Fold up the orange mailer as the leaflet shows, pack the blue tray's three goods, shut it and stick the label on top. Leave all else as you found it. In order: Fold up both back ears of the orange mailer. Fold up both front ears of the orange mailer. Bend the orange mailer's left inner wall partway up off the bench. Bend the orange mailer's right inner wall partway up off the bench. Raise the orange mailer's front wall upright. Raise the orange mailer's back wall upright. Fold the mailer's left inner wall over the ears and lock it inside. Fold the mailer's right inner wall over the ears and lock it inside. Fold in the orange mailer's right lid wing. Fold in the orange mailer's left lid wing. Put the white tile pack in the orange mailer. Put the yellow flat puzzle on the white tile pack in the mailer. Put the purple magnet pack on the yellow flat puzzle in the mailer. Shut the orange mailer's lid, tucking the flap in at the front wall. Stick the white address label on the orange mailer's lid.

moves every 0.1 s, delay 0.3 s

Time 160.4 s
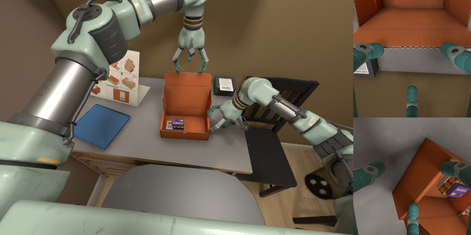C552 R549638346461592503408461506082t500452646i542526645m459526646e616591291 L515582378501600509411505456084t500551647i543475646m457475647e460534329 E505552

Ri499495502 L497512477
Rm499496501 L497515478
L497519478i502501501
Ri500495502 L496523483
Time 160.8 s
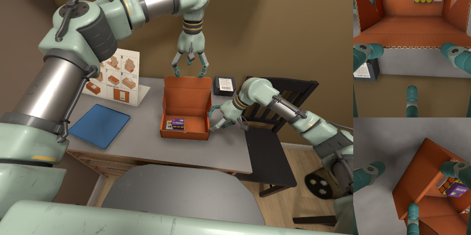C552 R549638346460592503408460506082t500452646i542526646m459526646e616591291 L515582372501600509411505455084t500550647i543474646m457475647e455533330 E505552

Ri500494502m500496501 L497526490i502500502
L497527502
L498524510t500499500i502499502
R499510498500500497500i499494502 L499521507
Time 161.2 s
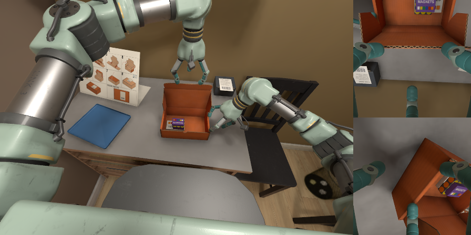C552 R549638347460592503408460506081t500452646i541526646m458525646e616591292 L515586365501600508411505455085t500551646i543475646m457475647e451533330 E505552

Rm498496501 L499520499
L498520491i497498500
Ri498494501m497496501 L497520486
L497520483499500501500i497497500
